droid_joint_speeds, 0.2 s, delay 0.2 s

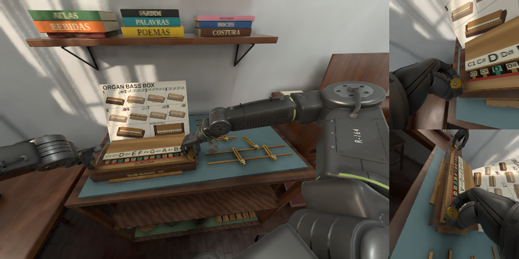R joints 118 60 -127 124 87 -37 12, 451 -161 97, -1 -2 -100, 62 78 -2, 21, tips 12 23 104, 20 57 105, 6 57 105, -8 35 48, -18 35 43. L joints 116 45 -127 112 60 -60 90, 554 204 98, 0 -1 -100, -97 -22 1, 21, tips 14 -24 104, 20 -57 105, 5 -58 105, -8 -35 47, -18 -35 43. Torso joints 619. Base. Head -24 40. Camera 132 -34 519, 70 -31 -64, -41 -91 0

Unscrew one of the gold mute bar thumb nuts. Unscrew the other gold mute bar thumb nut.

[-0.50, -0.50, 0.54, -0.91, 1.03, -1.41, -2.56, 0.92, 0.000, 0.000, 0.000, 0.000, 0.000, 0.000, 0.000, 0.000, 0.000, 0.000, 0.000, 0.000, 0.000, 0.000, 0.000, 0.33, -1.00, -0.70, -0.78, 1.47, -0.30, 1.53, 0.92, 0.000, 0.000, 0.000, 0.000, 0.000, 0.000, 0.000, 0.000, 0.000, 0.000, 0.000, 0.000, 0.000, 0.000, 0.000, 0.000, 0.000, 0.000, 0.00, 0.00, 0.00]
